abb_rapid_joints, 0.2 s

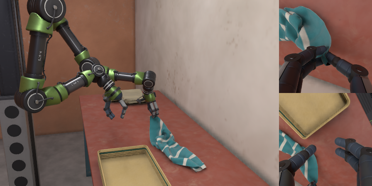R joints -31 -22 128 -40 -80 -117, 371 -140 1030, 14 -1 -99, -83 54 -12, 36, tips 0 -27 146, 12 26 146, -12 26 147. L joints -21 26 59 -30 -92 -55, 626 60 937, 23 -17 -96, -14 97 -20, 0, tips 0 5 142, 12 -6 144, -12 -5 144. Torso joints 807. Base. Camera 156 -1482 1539, 23 93 -28, 97 -24 0
T_ROB_R: MoveAbsJ [-31.3,-22.3,127.9,-40.0,-80.2,-116.8], vmax, fine, tool0;
T_ROB_R: g_MoveTo 35.8;
T_ROB_R: Set_thumb [0.0,-26.8,145.8];
T_ROB_R: Set_index [11.5,26.0,146.4];
T_ROB_R: Set_middle [-11.5,26.2,147.0];
T_ROB_L: MoveAbsJ [-20.9,26.4,59.2,-29.5,-91.9,-54.9], vmax, fine, tool0;
T_ROB_L: g_MoveTo 0.0;
T_ROB_L: Set_thumb [0.0,5.0,141.6];
T_ROB_L: Set_index [11.5,-6.0,144.4];
T_ROB_L: Set_middle [-11.5,-5.4,144.1];
Set_torso [806.7];
Set_base [0.0,0.0,0.0];

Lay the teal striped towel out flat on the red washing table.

T_ROB_R: g_MoveTo 36.4;
T_ROB_R: Set_thumb [0.0,-26.5,145.8];
T_ROB_R: Set_index [11.5,26.1,146.4];
T_ROB_R: Set_middle [-11.5,26.0,147.0];
T_ROB_L: MoveAbsJ [-21.3,28.0,56.7,-29.5,-91.1,-54.3], vmax, fine, tool0;
T_ROB_L: Set_thumb [0.0,-8.8,134.3];
T_ROB_L: Set_index [11.5,5.8,139.0];
T_ROB_L: Set_middle [-11.5,6.0,139.0];
Set_base [-4.0,2.4,0.1];
